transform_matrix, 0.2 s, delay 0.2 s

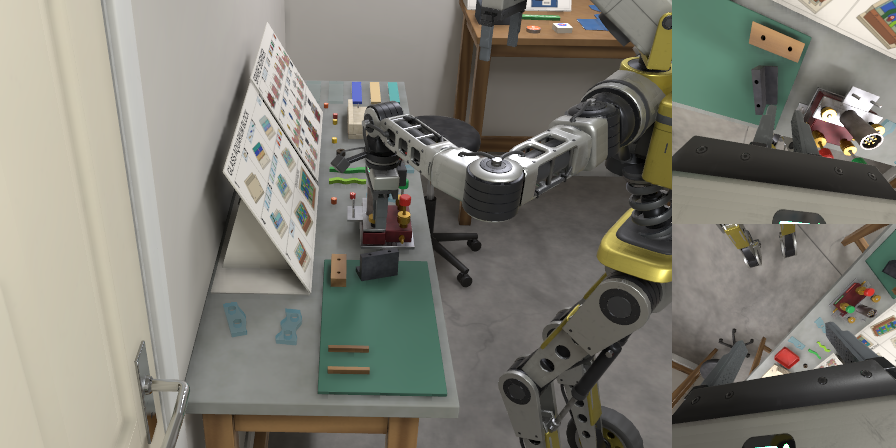R 339 36 363, 0 0 -100, 0 100 0, 110. L 359 422 115, 0 0 -100, 70 -72 1, 23. Camera -366 1484 889, 53 -67 -52, -78 -62 1
right matrix: -1.000 0.000 0.000 0.339 0.000 1.000 0.002 0.036 0.000 0.002 -1.000 0.363; gripper: 0.110
left matrix: 0.717 0.697 0.005 0.359 0.697 -0.717 -0.005 0.422 0.000 0.007 -1.000 0.115; gripper: 0.023

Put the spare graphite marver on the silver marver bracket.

right matrix: -1.000 0.001 0.001 0.339 0.001 1.000 0.002 0.036 -0.001 0.002 -1.000 0.363
left matrix: 0.580 0.814 -0.003 0.333 0.814 -0.580 -0.001 0.455 -0.003 -0.002 -1.000 0.089
